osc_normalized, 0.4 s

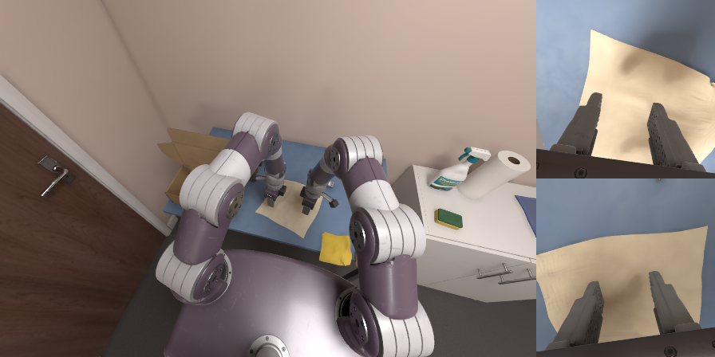R 447 -55 873, 0 0 -100, -97 25 0, 51. L 442 99 884, 0 0 -100, 98 -18 0, 51. Base. Camera 13 18 1678, 55 14 -82, 24 -97 0

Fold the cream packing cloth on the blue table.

[0.064, -0.038, -0.142, -0.001, 0.004, -0.041, 0.11, 0.222, -0.090, -0.153, 0.004, -0.008, -0.121, 0.09, 0.000, 0.000, 0.000]
